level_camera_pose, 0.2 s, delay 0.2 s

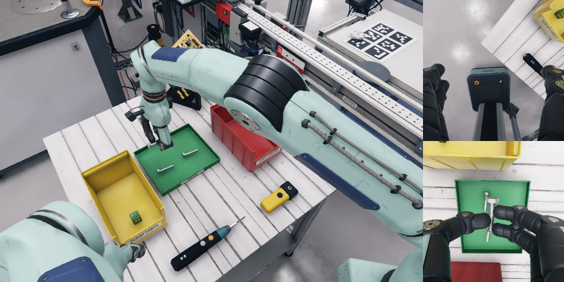R -176 707 557, -10 99 -7, -54 0 84, 1, tips 0 -15 160, 15 9 160, -15 8 161. L -169 581 96, 0 100 0, 18 0 98, 152, tips 0 92 177, 15 -91 178, -15 -91 178. Camera 1592, -1 79 62, 100 2 0
R456677389490599493446500584001t500500500i500500500m500500500 L458645274500600500518500598152t500500500i500500500m500500500

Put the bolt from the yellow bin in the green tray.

R462699397490599493445500584000t500514491i500489493m500489493
